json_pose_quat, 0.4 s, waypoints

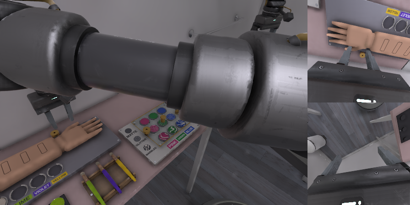R 505 -278 230, 0 0 -100, 0 100 0, 110. L 525 564 98, -1 -1 -100, -27 96 -1, 43. Base. Camera 20 497 521, 69 -36 -63, -45 -89 2
{"right": {"position": [0.505, -0.278, 0.230], "rotation": [0.000, 0.000, -1.000, 0.000], "gripper": 0.110}, "left": {"position": [0.525, 0.564, 0.098], "rotation": [0.004, 0.139, -0.990, 0.003], "gripper": 0.043}, "base": [0.000, 0.000, 0.000]}

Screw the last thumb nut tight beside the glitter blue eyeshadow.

{"right": {"position": [0.506, -0.279, 0.229], "rotation": [0.001, 0.000, -1.000, 0.000]}, "left": {"position": [0.569, 0.608, 0.058], "rotation": [0.000, 0.146, -0.989, 0.001]}}
